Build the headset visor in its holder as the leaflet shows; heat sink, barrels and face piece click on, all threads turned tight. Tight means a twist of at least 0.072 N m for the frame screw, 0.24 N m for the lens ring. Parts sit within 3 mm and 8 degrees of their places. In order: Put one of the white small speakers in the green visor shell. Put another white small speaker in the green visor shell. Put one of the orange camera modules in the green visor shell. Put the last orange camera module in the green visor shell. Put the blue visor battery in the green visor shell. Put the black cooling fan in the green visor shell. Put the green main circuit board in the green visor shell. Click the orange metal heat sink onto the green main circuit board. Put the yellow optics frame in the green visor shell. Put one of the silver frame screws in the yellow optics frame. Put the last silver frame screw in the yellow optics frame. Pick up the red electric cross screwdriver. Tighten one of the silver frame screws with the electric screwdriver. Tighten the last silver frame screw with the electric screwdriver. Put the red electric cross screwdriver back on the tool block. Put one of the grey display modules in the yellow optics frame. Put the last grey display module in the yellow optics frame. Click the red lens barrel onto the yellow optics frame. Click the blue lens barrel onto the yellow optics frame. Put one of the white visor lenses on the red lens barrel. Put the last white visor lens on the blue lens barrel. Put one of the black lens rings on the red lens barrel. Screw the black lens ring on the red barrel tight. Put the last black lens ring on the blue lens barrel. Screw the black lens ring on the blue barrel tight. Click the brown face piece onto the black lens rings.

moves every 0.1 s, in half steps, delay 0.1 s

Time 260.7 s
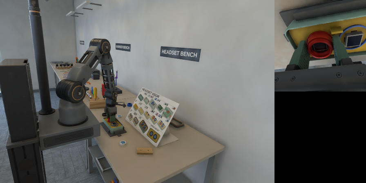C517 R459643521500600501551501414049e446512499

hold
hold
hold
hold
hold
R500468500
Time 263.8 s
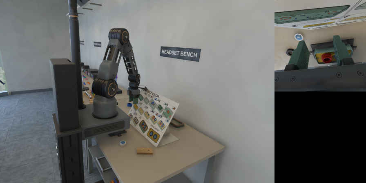C517 R499615545500600501551501414052e474496502

R495480509500500500512
R489464523
R473484555
R459516586
R453532602
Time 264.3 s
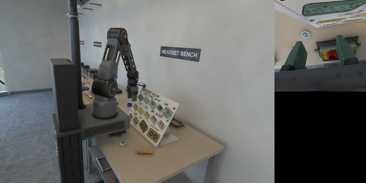C517 R494613556500600501551501414064e471497507

R454532604500498500500
R459532605
R467532608
R479534611501498502500
R493534612
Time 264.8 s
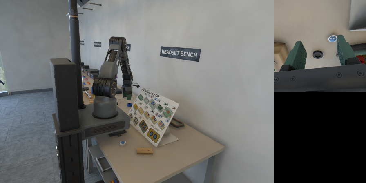C517 R483622585500600500552500415064e470510528

R507532614
R516532614
R521532611502498499500
R525534610
R525540596
